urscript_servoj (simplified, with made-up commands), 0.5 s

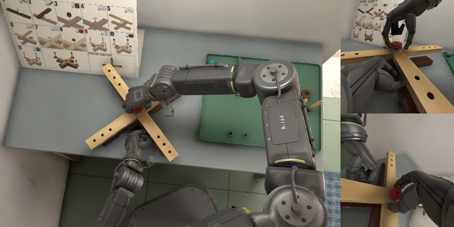R joints 65 33 -102 84 91 -29 -32, 485 -56 94, 0 0 -100, 26 96 0, 36, tips 13 14 105, 20 64 105, 5 63 105, -9 34 54, -18 32 48. L joints -1 13 -47 90 -20 -28 92, 403 -53 33, 15 -68 -71, -98 -20 0, 0, tips 15 -33 104, 14 -44 104, 6 -37 61, -8 -34 55, -18 -33 49. Torso joints 856. Base. Camera 187 -37 1130, 23 -10 -97, -40 -92 0
right: servoj([1.1268, 0.5782, -1.7853, 1.4619, 1.5843, -0.4993, -0.5636])
right: rq_move(140)
right: set_thumb([0.013, 0.014, 0.105])
right: set_index([0.020, 0.064, 0.105])
right: set_middle([0.005, 0.063, 0.105])
right: set_ring([-0.009, 0.034, 0.054])
right: set_little([-0.018, 0.032, 0.048])
left: servoj([-0.0237, 0.2245, -0.8203, 1.5675, -0.3507, -0.4864, 1.6100])
left: rq_move(255)
left: set_thumb([0.015, -0.033, 0.104])
left: set_index([0.014, -0.044, 0.104])
left: set_middle([0.006, -0.037, 0.061])
left: set_ring([-0.008, -0.034, 0.055])
left: set_little([-0.018, -0.033, 0.049])
set_torso([0.856])
set_base([0.000, 0.000, 0.0000])

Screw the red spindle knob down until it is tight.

right: servoj([1.0688, 0.4248, -1.6028, 1.1273, 1.9793, -0.9981, -1.4965])
right: rq_move(139)
right: set_thumb([0.013, 0.015, 0.105])
right: set_ring([-0.009, 0.034, 0.055])
right: set_little([-0.017, 0.032, 0.050])
left: servoj([-0.0225, 0.2215, -0.8213, 1.5562, -0.3526, -0.4860, 1.6090])
left: set_thumb([0.013, -0.032, 0.104])
left: set_index([0.013, -0.046, 0.105])
left: set_middle([0.006, -0.037, 0.060])
set_base([0.000, 0.000, 0.0006])
